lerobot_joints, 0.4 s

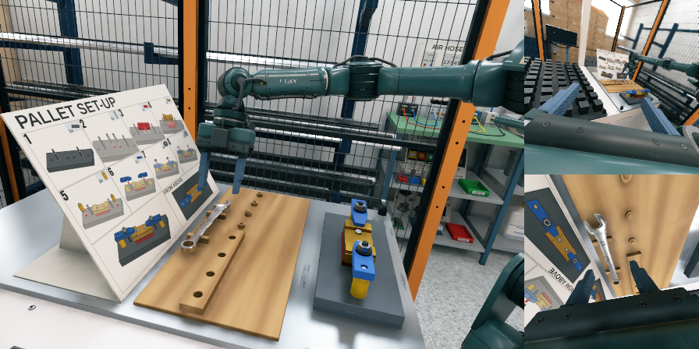R joints 71 69 -73 63 -80 76 124, 516 -513 96, 21 24 -95, -74 67 0, 63. L joints 18 35 22 103 -66 89 -47, 439 278 287, 31 -95 -7, -95 -31 3, 110. Torso joints 475. Base. Camera 751 78 376, -46 -81 -37, -88 46 8
{"right_j1.pos": 71.4, "right_j2.pos": 68.7, "right_j3.pos": -73.5, "right_j4.pos": 63.4, "right_j5.pos": -80.2, "right_j6.pos": 75.5, "right_j7.pos": 123.7, "right_grip.pos": 57, "left_j1.pos": 17.8, "left_j2.pos": 34.6, "left_j3.pos": 22.2, "left_j4.pos": 103.3, "left_j5.pos": -65.7, "left_j6.pos": 88.8, "left_j7.pos": -47.3, "left_grip.pos": 100, "t1.pos": 475.2, "forward.pos": 0.0, "left.pos": 0.0, "turn_left.pos": 0.0}

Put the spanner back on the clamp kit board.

{"right_j1.pos": 74.3, "right_j2.pos": 81.1, "right_j3.pos": -71.0, "right_j4.pos": 86.2, "right_j5.pos": -79.7, "right_j6.pos": 79.8, "right_j7.pos": 136.3, "right_grip.pos": 100, "left_j1.pos": 17.8, "left_j2.pos": 34.6, "left_j3.pos": 22.1, "left_j4.pos": 103.3, "left_j5.pos": -65.7, "left_j6.pos": 88.8, "left_j7.pos": -47.3, "left_grip.pos": 100, "t1.pos": 475.2, "forward.pos": 0.0, "left.pos": 0.0, "turn_left.pos": 0.0}
